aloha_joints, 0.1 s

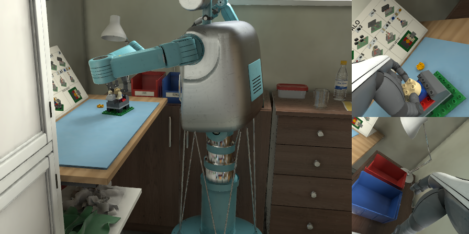R joints -3 69 72 126 91 -115 17, 300 -468 284, 0 0 -100, 100 0 0, 96, tips 15 -12 123, 21 106 124, 4 106 125. L joints 84 41 -81 132 44 -96 87, 450 127 94, -1 0 -100, -100 -4 1, 15, tips 17 -26 107, 17 -67 107, 6 -45 63. Torso joints 272. Base. Camera -590 1696 557, 41 -86 -29, -90 -43 0
[1.469, 0.708, -1.418, 2.297, 0.768, -1.683, 1.524, 0.16, 0.017, -0.026, 0.107, 0.017, -0.067, 0.107, 0.006, -0.045, 0.063, -0.061, 1.197, 1.258, 2.206, 1.584, -2.001, 0.305, 1.00, 0.015, -0.012, 0.123, 0.021, 0.106, 0.124, 0.004, 0.106, 0.125, 0.272, 0.000, 0.000, 0.000]

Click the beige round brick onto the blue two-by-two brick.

[1.459, 0.710, -1.425, 2.295, 0.752, -1.676, 1.526, 0.00, 0.018, -0.034, 0.104, 0.018, -0.058, 0.104, 0.006, -0.044, 0.064, -0.061, 1.197, 1.258, 2.206, 1.584, -2.001, 0.305, 1.00, 0.015, -0.012, 0.123, 0.021, 0.106, 0.124, 0.004, 0.106, 0.125, 0.272, 0.000, 0.000, 0.000]
